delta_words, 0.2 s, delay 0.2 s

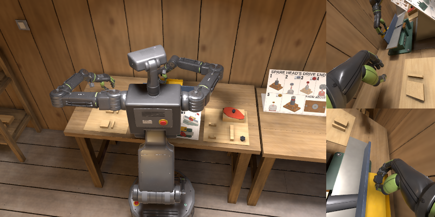R -53 1359 1586, 5 100 -3, -84 6 53, 25, tips 14 26 124, 24 67 125, 6 66 125, -10 41 57, -22 41 52. L -412 1334 1505, 23 97 12, -86 26 -43, 24, tips 15 -27 124, 21 -66 126, 5 -66 125, -13 -67 121, -27 -68 110. Base. Camera 1501, -2 72 70, 100 3 0

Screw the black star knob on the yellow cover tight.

R left 1 up 1 cw 41 close 15t505518495i498490497m500490497r499501499l500501499 L right 0 open 1t500500500m500500500r500500500l500500500 B500500500
